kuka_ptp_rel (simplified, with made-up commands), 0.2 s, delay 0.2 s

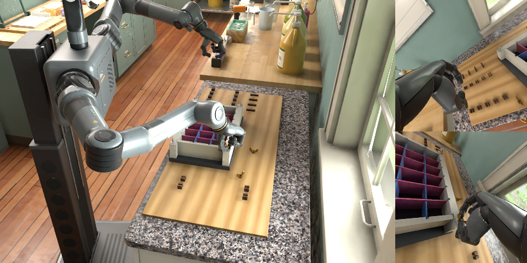R joints 51 76 -56 121 70 -50 23, 571 -169 94, 0 0 -100, 79 61 0, 1, tips 17 32 107, 25 56 109, 6 44 63, -14 42 56. L joints 116 115 -114 129 83 -52 34, 522 363 217, 0 0 -100, -100 10 0, 9, tips 17 -29 108, 25 -64 109, 6 -44 75, -13 -40 67. Torso joints 688. Base. Camera 474 -1245 874, -1 84 -55, 100 2 0

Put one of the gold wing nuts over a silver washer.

R: PTP_REL {A1 0.14, A2 0.24, A3 0.21, A4 0.20, A5 0.35, A6 -0.17, A7 -0.03}
R: GRIP(6.9)
R: SET_thumb({thumb_x -0.2, thumb_y -2.3, thumb_z -0.4})
R: SET_index({index_x 0.1, index_y 2.5, index_z -0.1})
L: PTP_REL {A1 0.01, A2 0.07, A3 0.02, A4 0.08, A5 -0.03, A6 -0.03, A7 0.02}
L: GRIP(9.0)
